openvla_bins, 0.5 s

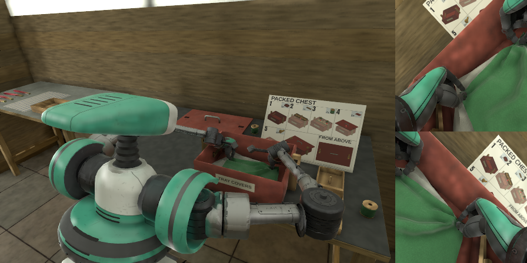R 337 159 1085, 11 79 60, 30 -60 74, 0, tips 16 43 123, 16 59 124, 6 44 65, -10 42 58, -22 41 52. L 163 124 1174, 16 80 58, -60 54 -59, 0, tips 15 -39 123, 16 -54 124, 7 -44 66, -10 -42 58, -21 -41 53. Base. Camera 1499, -6 -88 -47

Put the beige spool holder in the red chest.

128 128 128 128 128 128 21 127 117 130 127 133 130 128 127 134 128 126 133 128 127 132 128 128 128 128 128 128 21 128 136 130 127 118 130 127 128 132 128 129 131 128 129 132 128 128 128
